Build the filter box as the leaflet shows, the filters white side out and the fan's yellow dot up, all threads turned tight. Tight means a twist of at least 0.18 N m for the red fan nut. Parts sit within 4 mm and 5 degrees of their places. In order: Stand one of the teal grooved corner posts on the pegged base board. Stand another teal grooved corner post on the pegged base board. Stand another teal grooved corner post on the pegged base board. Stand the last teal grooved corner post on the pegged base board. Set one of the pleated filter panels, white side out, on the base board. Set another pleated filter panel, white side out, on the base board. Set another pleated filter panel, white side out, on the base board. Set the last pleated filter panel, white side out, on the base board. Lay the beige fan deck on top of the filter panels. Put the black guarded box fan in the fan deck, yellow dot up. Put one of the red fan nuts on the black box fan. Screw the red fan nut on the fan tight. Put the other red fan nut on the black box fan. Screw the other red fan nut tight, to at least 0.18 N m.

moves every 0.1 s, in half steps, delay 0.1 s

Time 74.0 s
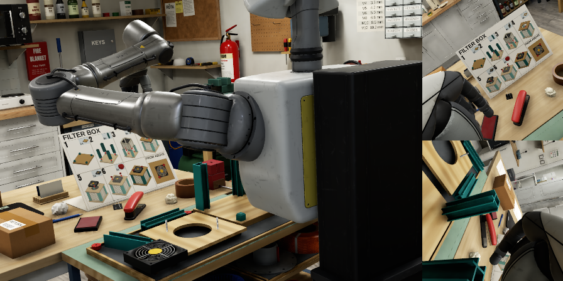C512 R518599710468582547414496449025t514522634i516580635m507547580r489543571e620587653 L446561651520598499560487421043t512491634i517411636m507453580r489456571e409538555

L480614496501488472500t502491500i500510500
L482614496501490472500t502491500i500510500
L484614497501490472500t501492500i499510500
L484614497503488470500t501492500
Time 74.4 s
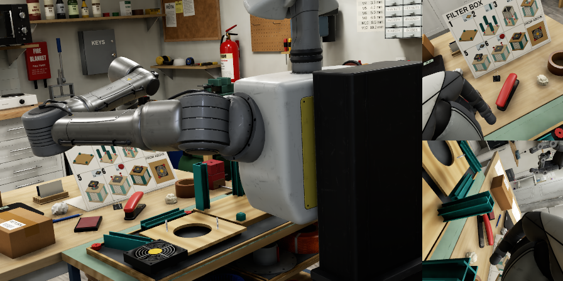C512 R518598710468582547414496449025t514522634i516580635m507547580r489543571e620586653 L443585651539592500562474426025t514480634i517423636m507453580r489456571e407554549

L486614497503488470500t501492500i500507499
L486614497503488472500t502490500i501506499e505576468
L488614497505488472500t500498499i501506499
L490610495504488474500t501491497i502514496m500500498r500500498
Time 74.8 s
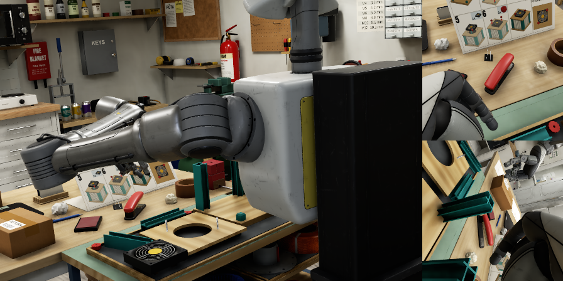C512 R518598710468582547414496449025t514522634i516580635m507547580r489543571e620586653 L441608651557582505561461431010t515469634i517432635m507453580r489456571e407570542

L492596495504490476500t500499500i500500501m499500500r500500501
L496568498504492482500t500499501i499496501m500500501r500500501
L498544498503494490500t500500502m500500501
L500518498t500495499i501506498m500500499r500500499
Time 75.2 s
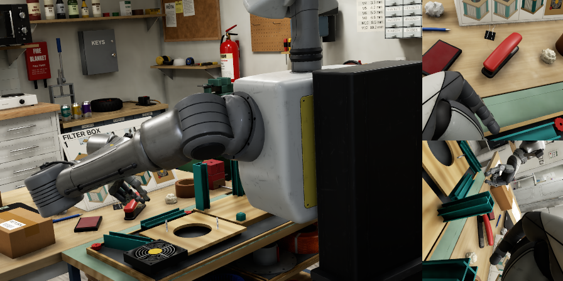C512 R518598710468582547414496449025t514522634i516580635m507547580r489543571e620586653 L440626651569572511559454434007t516467634i517435635m507453580r489456571e410581538

Lt500499500i500499500m500501500r499500500
L500496498m500501500r499500500
Lm500500501r500500501
Lr501500500
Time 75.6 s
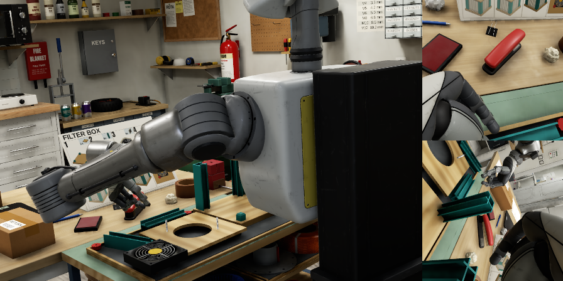C512 R518598710468582547414496449025t514522634i516580635m507547580r489543571e620586653 L440628651569572511559454434005t516465634i517434635m507453580r489456571e410581538

hold
L502496496
hold
hold
hold
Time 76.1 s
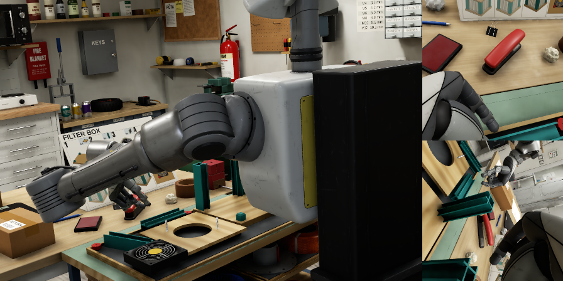C512 R518598710468582547414496449025t514522634i516580635m507547580r489543571e620586653 L440627651569572511559454434006t516466634i517434635m507453581r490456571e410581538

L498508498
L498520498500500498500
L498536500
L498546500
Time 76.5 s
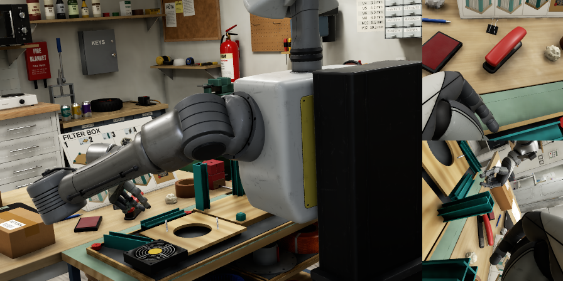C512 R518598710468582547414496449025t514522634i516580635m507547580r489543571e620586653 L440631651570571511559453434006t516466634i517434635m507453581r490456571e411583538

L498544498
L500534498
L500522498
L500514498
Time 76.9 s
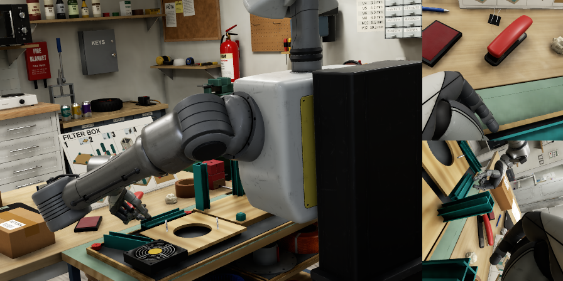C512 R518598710468582547414496449025t514522634i516580635m507547580r489543571e620586653 L440639651570571511559453434006t516466634i517434635m507453581r490456571e413587538

L500506496
hold
L502498496
L502498496
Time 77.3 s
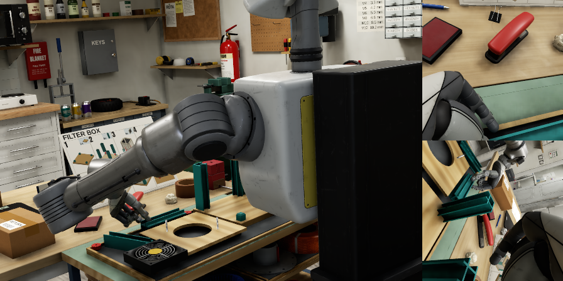C512 R518598710468582547414496449025t514522634i516580635m507547580r489543571e620586653 L440640651569571511559453434006t516466634i517434635m507453581r490456571e413588538

hold
hold
Lt500498500
Lt501495500i500503500
hold
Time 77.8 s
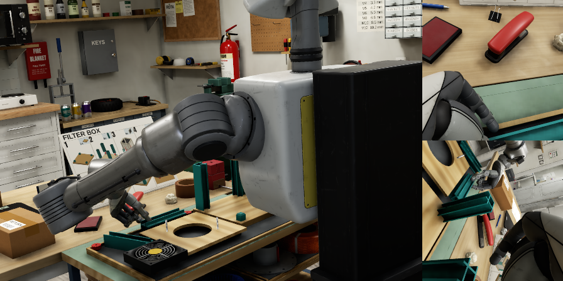C512 R518598710468582547414496449025t514522634i516580635m507547580r489543571e620586653 L440640650569571511559453434004t516464634i517434635m507453581r490456571e413588537

Lt501496500i500503500
Lt500496500i500503500
Lt500496500i500503500
Lt501496500i501504500
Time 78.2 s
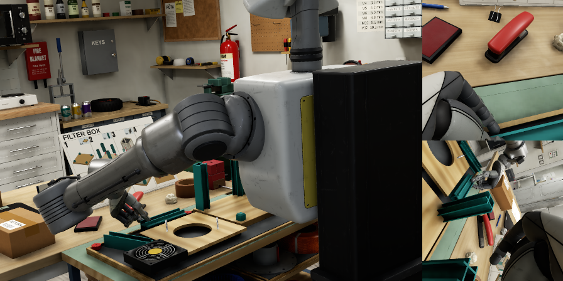C512 R518598710468582547414496449025t514522634i516580635m507547580r489543571e620586653 L440640650569571511559453434000t517459635i517438635m507453581r490456571e413588537

Lt501495500i501504501
Lt500495498i500503499m500500499
Lt502485494i502514494m500500497r500500498
Lt503474488i504523488m500500496r500500497
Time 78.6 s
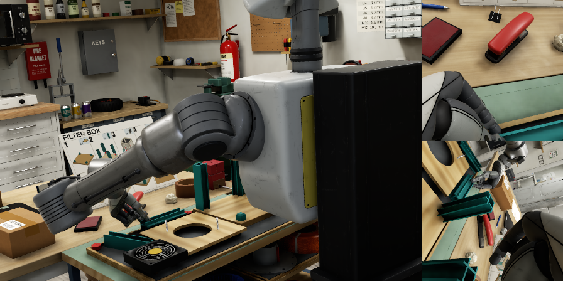C512 R518598710468582547414496449025t514522634i516580635m507547580r489543571e620586653 L440640650569571511559453434000t517458634i517441635m507453579r490456571e413588537

Lt503475489r500500497
Lt503474489m500500497r500500497
Lt503472487i503524488m500500497r500500497
L500498498t504469485i504527486m500500497r500500497
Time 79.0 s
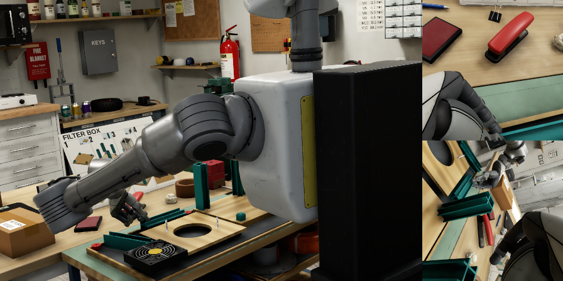C512 R518598710468582547414496449025t514522634i516580635m507547580r489543571e620586653 L440640650570571511559453434000t517457634i519442635m507453575r490456567e413588537

L500496498t504468484i504527485m500500497r500500497
L500490498500500500500t504469485m500500497r500499497
L500478498t504469485m500500497r500499497e493482507
L500464498t503472487i504524488m500500497e491478507
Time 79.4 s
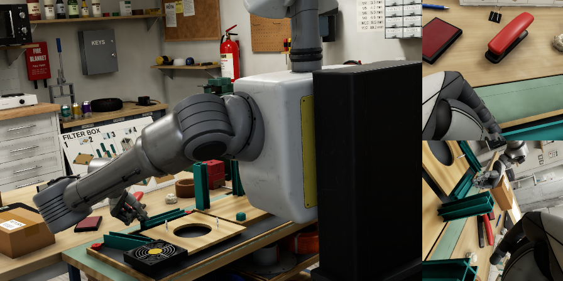C512 R518598710468582547414496449025t514522634i516580635m507547580r489543571e620586653 L440639651569571511559453434000t517457634i518442634m507453571r490455563e412586538

L500454498t503480492i503516493m500500497r499499498
L502450498t502486495i501511496m500499497
L500456498t502484494i501513495r500499499
L500468498t503481493i501517493m500499499r500499499
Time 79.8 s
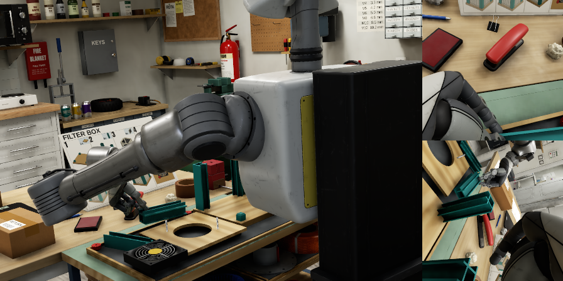C512 R518598710468582547414496449025t514522634i516580635m507547580r489543571e620586653 L440630651569571511559453434000t517457634i518441635m507452568r489454561e410582538

Lt503477491i503520491
Lt503475489i504523489
Lt504473487i503526486
L500496498t504471485i501529483
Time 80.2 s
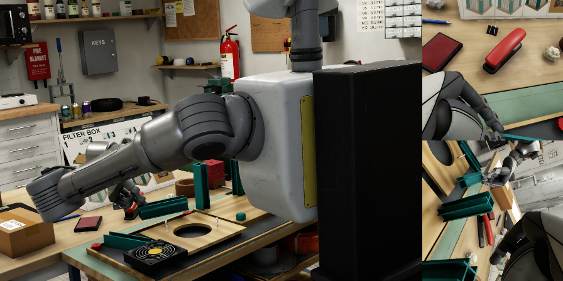C512 R518598710468582547414496449025t514522634i516580635m507547580r489543571e620586653 L440628651569571511559453434000t518456634i519441635m507451567r489454560e410581538

L502496498500502500500t505470485i504528485
L506494499500504502500t505469485
L512492501498510504500t505469485
L524486504497518508500t505469485
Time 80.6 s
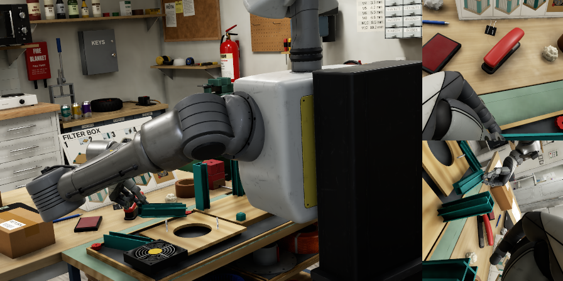C512 R518598710468582547414496449025t514522634i516580635m507547580r489543571e620586653 L441627651569572508557453433000t517456634i518442634m507451567r489454560e410580539

L531482509497526512500t505469484i505526486
L539478512497530514500t505469484
L543478512495534516500t505469485
L547478510497536516500t504472487i504524488
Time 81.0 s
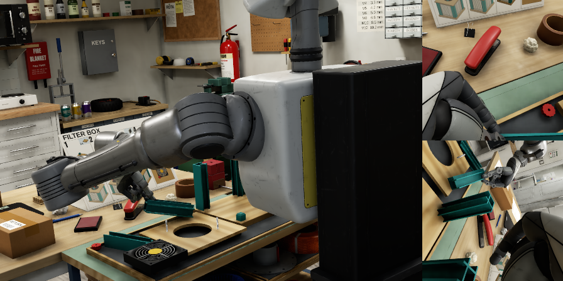C512 R518598710468582547414496449025t514522634i516580635m507547580r489543571e620586653 L448624652562578493546456423000t517456634i518442634m507451567r489454560e412576547

L547478510499536516500t505473488i504523489
L549478511499536516500t505472487i504524488
L547478510501534516500t504479491i503517492
L547482510501534516500t503486495i501511496r500499500
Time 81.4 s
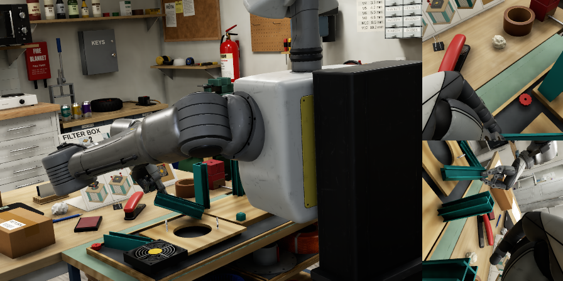C512 R518598710468582547414496449025t514522634i516580635m507547580r489543571e620586653 L458620654549585478530460414000t517456634i520442635m507451567r489454560e415571557

L547482510503536514500
L549482511503536514500t503486495i498512495e524476544
L549482509505536514500t504486495e524478542
L549482509505534514500e524478540
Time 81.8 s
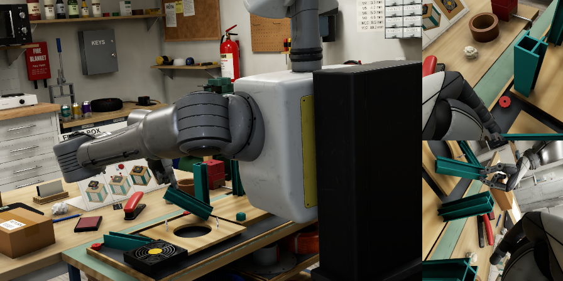C512 R518598710468582547414496449025t514522634i516580635m507547580r489543571e620586653 L467617657532590469512464407000t517457634i518441635m507451567r489453560e420566565

L550484507507534515500
L550484507507534515500
L550484507509536513500
L550484507509536513500
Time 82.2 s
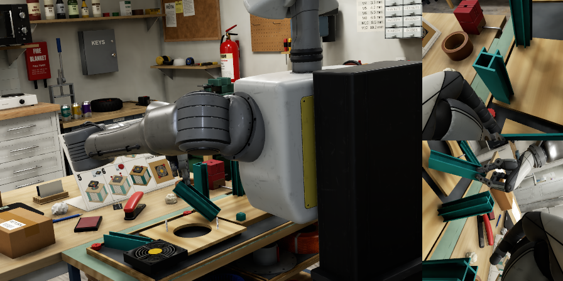C512 R518598710468582547414496449025t514522634i516580635m507547580r489543571e620586653 L477614659514594468491469405000t517457634i518441635m507451567r489453560e424563572

L550486507509536513500
L550486507511534513500
L550486505513534511500
L548486504513534509500
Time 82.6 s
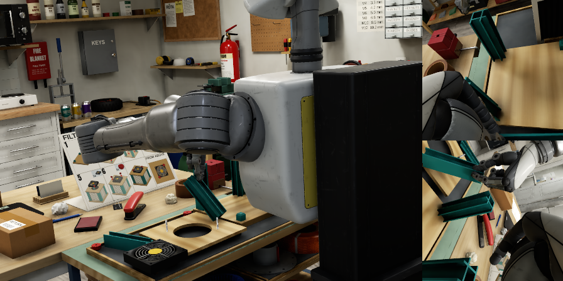C512 R518598710468582547414495449025t514522634i516580635m507547580r489543571e620586653 L486612661498596473470474408000t517457634i518441635m507451567r489453560e429561577

L548486504511536509500
L548488504513536509500
L550488505513536507500t504484494i502513495r500501500
L550488503516534505500t504480492i503516493
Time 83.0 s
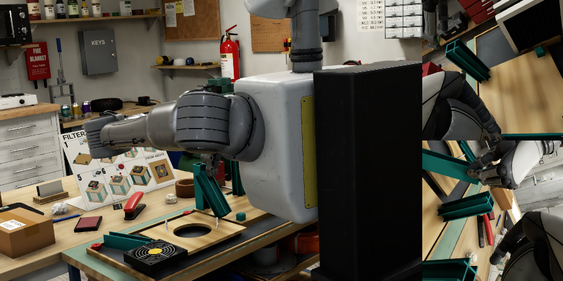C512 R518598710468582547414495449025t514522634i516580635m507547580r489543571e620586653 L496610663486598484449479417000t517457634i518441635m507451567r489453560e433559581

L548488502516534505500t505477490i504519491
L546488502516534505500t505474489i504522490
L546488504516536503500t505471486i505524488
L546488504516536503500t506468484i506527486
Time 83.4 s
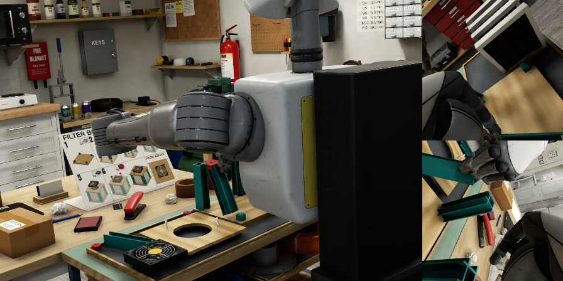C512 R518598710468582547414495449025t514522634i516580635m507547580r489543571e620586653 L505608665480598500430485430000t517456634i518442635m507451567r489454560e437559584

L546490504516536501500t505469485
L546490502516534501500t506469485e515494511
L544490502516534499500t506469485
L544488504516534499500
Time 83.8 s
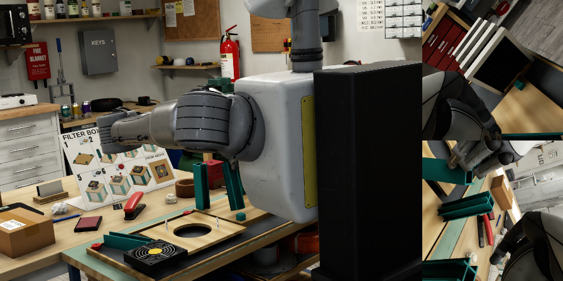C512 R518598710468582547414495449025t514522634i516580635m507547580r489543571e620586653 L515606667481597516415491448000t517456634i518442635m507451567r489454560e440558586

L544492504516536497500
L544490504516536497500
L544490502516534495500
L544490502516534495500
